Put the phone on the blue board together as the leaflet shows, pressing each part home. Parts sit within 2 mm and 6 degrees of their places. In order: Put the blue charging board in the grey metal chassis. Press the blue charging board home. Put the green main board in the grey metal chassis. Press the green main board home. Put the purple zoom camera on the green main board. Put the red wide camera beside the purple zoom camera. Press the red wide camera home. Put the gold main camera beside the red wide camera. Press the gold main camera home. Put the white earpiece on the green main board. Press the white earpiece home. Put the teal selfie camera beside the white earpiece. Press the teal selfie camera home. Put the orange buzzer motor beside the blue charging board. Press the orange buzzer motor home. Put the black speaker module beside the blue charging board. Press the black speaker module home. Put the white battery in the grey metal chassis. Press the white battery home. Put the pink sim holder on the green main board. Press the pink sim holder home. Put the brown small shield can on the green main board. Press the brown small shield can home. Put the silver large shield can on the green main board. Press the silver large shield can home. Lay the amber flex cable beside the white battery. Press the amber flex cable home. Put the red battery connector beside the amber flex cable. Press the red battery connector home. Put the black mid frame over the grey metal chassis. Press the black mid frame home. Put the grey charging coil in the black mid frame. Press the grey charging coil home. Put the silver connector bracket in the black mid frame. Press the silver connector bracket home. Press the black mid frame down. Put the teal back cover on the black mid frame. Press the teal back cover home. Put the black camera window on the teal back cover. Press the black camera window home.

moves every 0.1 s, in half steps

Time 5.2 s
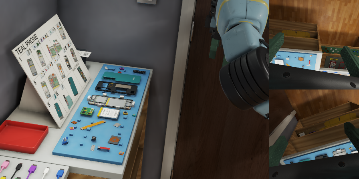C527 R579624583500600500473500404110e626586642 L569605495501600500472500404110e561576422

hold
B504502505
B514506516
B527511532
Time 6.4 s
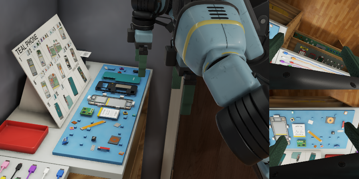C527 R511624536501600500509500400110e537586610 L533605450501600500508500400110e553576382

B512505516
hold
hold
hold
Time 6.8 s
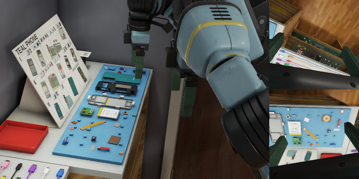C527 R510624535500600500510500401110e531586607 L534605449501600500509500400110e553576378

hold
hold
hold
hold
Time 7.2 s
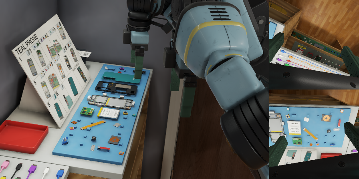C527 R510624534500600500510500401110e531586607 L534605449501600500509500400110e553576378

R485516495500500500460
R465536488500502500460
R444556479500504500460
R430570473500504500460
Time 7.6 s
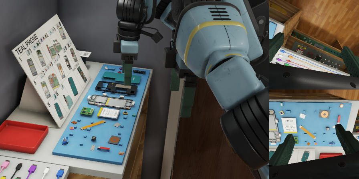C527 R501633531500600500508500400072e527589604 L533605449501600500509500400110e553576378

R422580471500504500460e459530462
R415584468500506502471e460528458
R413586468498506502500e460534456
R413586468498506502500
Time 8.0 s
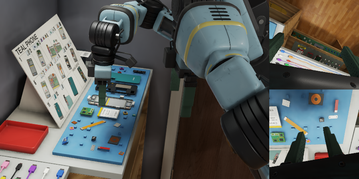C527 R483651525501600500504500400035e518596595 L533605448501600500509500400110e553576378

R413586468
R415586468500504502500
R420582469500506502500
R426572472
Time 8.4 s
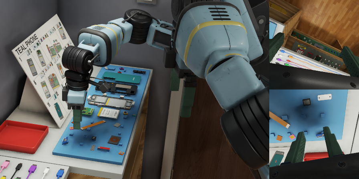C527 R466669518500600500500500400035e510606583 L533605448501600500509500400110e553576378

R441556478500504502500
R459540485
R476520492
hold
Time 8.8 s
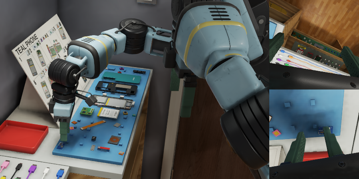C527 R458676516500600501499501400035e507612575 L533605449501600500509500400110e553576378

hold
hold
hold
R493496483498512500500
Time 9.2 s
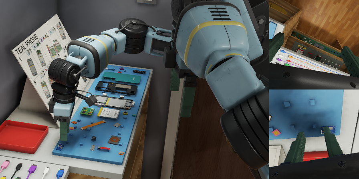C527 R458676515500600500498500400035e507612575 L533605449501600500509500400110e553576378

R485496470498522500500
R484508466500522500500e493498459
R485520472502518500500
R491516483500512500500
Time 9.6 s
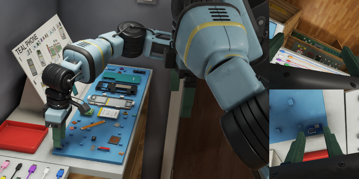C527 R455678509500600500483500401035e505612567 L533605448501600500509500400110e553576379

hold
hold
hold
R500508500
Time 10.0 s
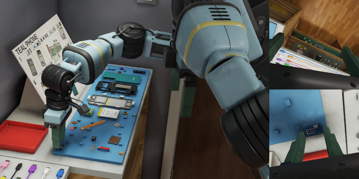C527 R455679509500600500482500402035e505613566 L533605449501600500509500400110e553576379

R500514500502498500500
R500516500
R500514500
R500510500
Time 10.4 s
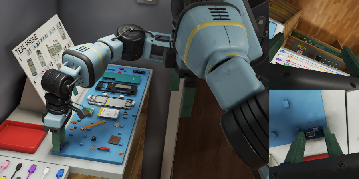C527 R455682509500600501483501401035e505614566 L533605449501600500509500400110e553576379

R500506500
hold
hold
R498502500500500500491
hold
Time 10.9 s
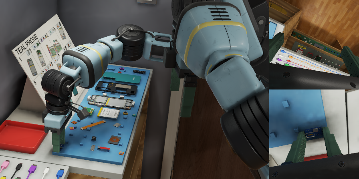C527 R455682509500600500483500401030e505614566 L534605449501600500509500400110e553576379

hold
hold
R500494502
R500480502
R508470511
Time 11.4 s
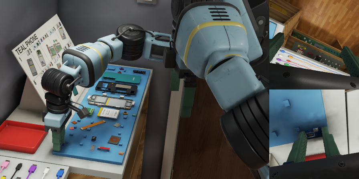C527 R455680509500600501483501401029e505614566 L533605449501600500509500400110e553576379

R521474529
R538482554
R554488576
R565492592
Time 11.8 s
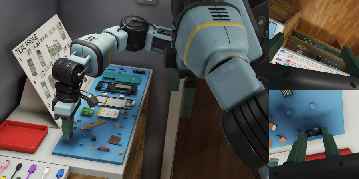C527 R462676519499600501483500401029e509610580 L533605448501600500509500400110e553576378

R572492601
R575492603
R575494605500498498500e567490606
R575498605
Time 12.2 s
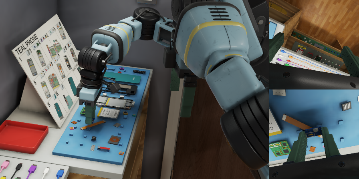C527 R478674541499600500484500401029e521608604 L533605449501600500509500400110e553576378

R573498603
R573502603
R573502603
R570504600
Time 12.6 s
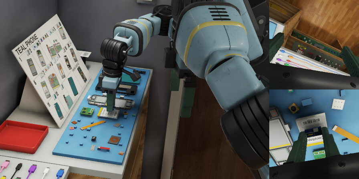C527 R493674563499600500484500401029e540611624 L533605449501600500509500400110e553576378

R565504594
R554506578
R540512558500498500500
R524514534
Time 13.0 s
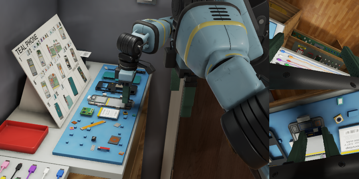C527 R505676580499600500484500401029e560617635 L534605449501600500509500400110e553576378

R511514514
R503510504
R500506500
hold
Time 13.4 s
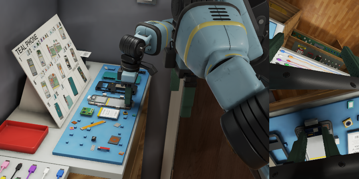C527 R507678582500600500485500401029e563618636 L533605448501600500509500400110e553576378

hold
hold
R498506500501502504500
R496510503499502508500
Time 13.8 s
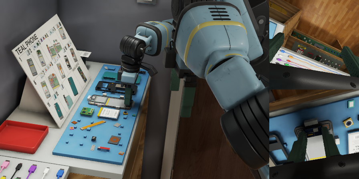C527 R507679583498600501484500401029e563618636 L533605449501600500509500400110e553576378

R496510503499500508500
R498510502
R500508500
R500506500
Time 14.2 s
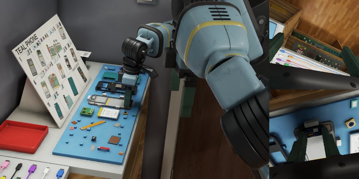C527 R506681583495600500484500401029e564619636 L533605449501600500509500400110e553576378

hold
hold
R500498500
R500496500
R500496502500500498500
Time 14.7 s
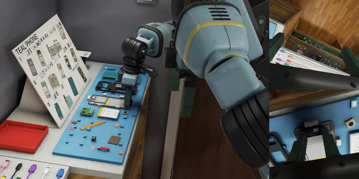C527 R506680583495600500484500401029e564619636 L533605449501600500509500400110e553576378

R500498502499500496500
R500502500499500496500
R500504500
R500504500
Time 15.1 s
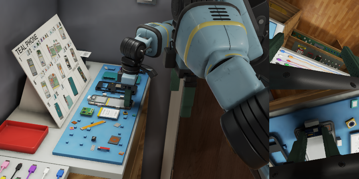C527 R506681583497600500484500401029e564619636 L533605449501600500509500400110e553576378

hold
R500502500
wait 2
R500502500500500500510
R500502500500500500504
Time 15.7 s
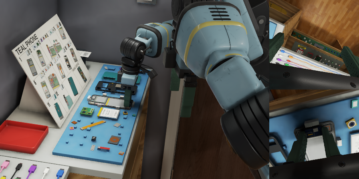C527 R506681583497600500484500401035e563619636 L533605449501600500509500400110e553576378

R500498500
R500490500
R502486500
R506490499502500498500
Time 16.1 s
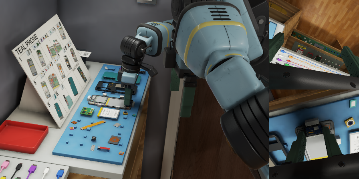C527 R507679583497600500484500401033e564619636 L533605449501600500509500400110e553576378

R506496499501500496500
R502500498
hold
hold
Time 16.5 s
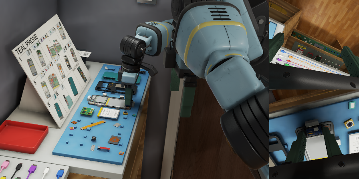C527 R507679583499600501484501401033e563619636 L533605449501600500509500400110e553576378

R500500500500500500467
R500502500
hold
hold
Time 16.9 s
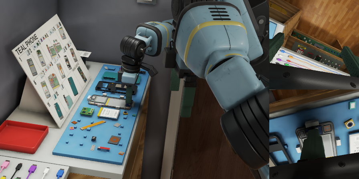C527 R507679583499600501484501401000e563619636 L533605449501600500509500400110e553576378

hold
hold
R500504500
R500508500
R500512500
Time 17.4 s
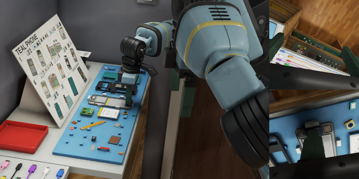C527 R507680583499600501484501401000e563619636 L533605449501600500509500400110e553576378

R500510500
R500510500
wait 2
R500498500
R500486500500502500540
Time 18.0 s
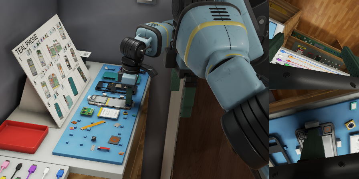C527 R507680583499600501484501401000e563619636 L534605448501600500509500400110e553576378

R489478494500514500540
R478480488500530500540e470484491
R462486478500546500536e452478482
R449490472500560500500e445478475
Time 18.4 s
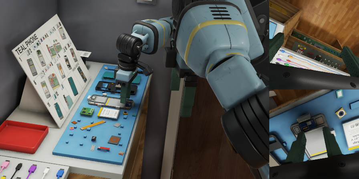C527 R503676580499600501464501407041e558616634 L534605449501600500509500400110e553575378

R444492469500570498500e440480470
R440494468500574500500e440480468
R440494468500574500500e444484467
R440496468498574500500e443486461
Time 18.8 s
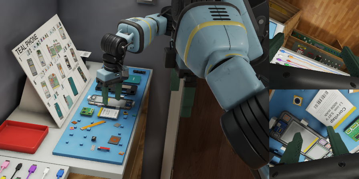C527 R490675573500600501422501438048e544612627 L533605449501600500509500400110e553576378

R440500468498576502500e446486461
R440502468500576502500
R446502469500570500500
R450504470500564500500
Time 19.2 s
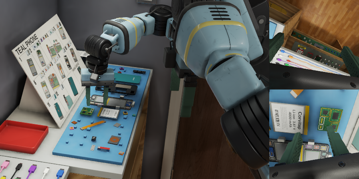C527 R477675566500600500401501488048e533610618 L533605449501600500509500400110e553576378

R460510479500550502500
R471512485500534502500
R486508492498518502500
hold
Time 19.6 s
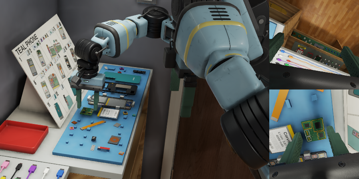C527 R471677562500600500401500516048e528610613 L533605449501600500509500400110e553576378

R500500502500500500500
hold
hold
R500506500
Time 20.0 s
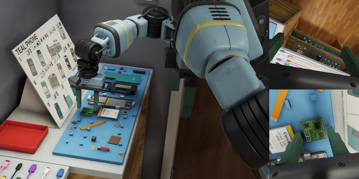C527 R471677563500600500401500516048e528610613 L533605449501600500509500400110e553576378

R500512500
R500514500
R500512500
R500510500
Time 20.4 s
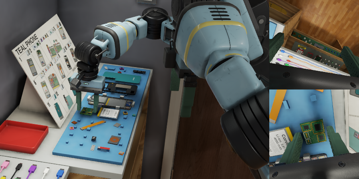C527 R471679563500600500401500516048e528611613 L533605449501600500509500400110e553576378

hold
R500502500
hold
hold
R500500500500500500491
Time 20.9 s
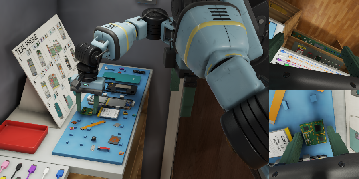C527 R471680563500600500401500516048e528612613 L533605449501600500509500400110e553576378

hold
hold
hold
R500496500
R500488500
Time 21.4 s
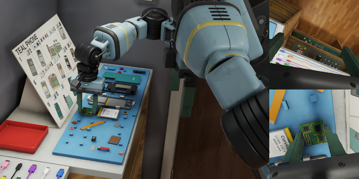C527 R471680563500600500401500516041e528612613 L533605449501600500509500400110e553576378

R503482508
R510482523
R518486546e534494531
R526490569e548496542
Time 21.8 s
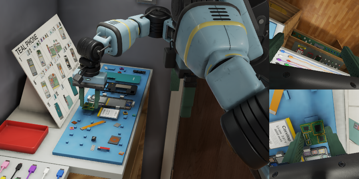C527 R473676568500600500401500516041e531610617 L533605448501600500509500400110e553576378

R530494582
R533498588
R529502574
R521508553
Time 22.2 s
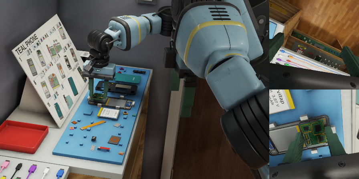C527 R480676585500600500401500516041e544612627 L534605449501600500509500400110e553576378

R511510531
R504510511
R500510502
hold
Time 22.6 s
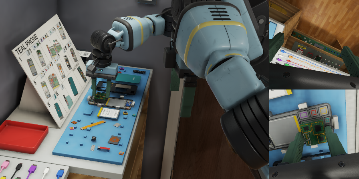C527 R481678589500600500401500516041e547614629 L533605448501600500509500400110e553576378

R500504500
hold
hold
hold
R500504500
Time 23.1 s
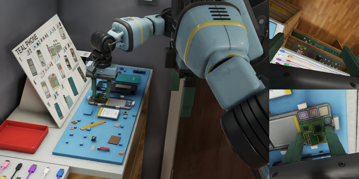C527 R481679589500600500401500516041e547614629 L533605449501600500509500400110e553576378

R500508500
R500510500502500500500
R500508500
R500506500
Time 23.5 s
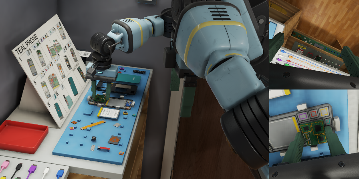C527 R481680589500600501401500516041e546614628 L533605449501600500509500400110e553576378

R500504500
hold
hold
hold
R500500500500500500504
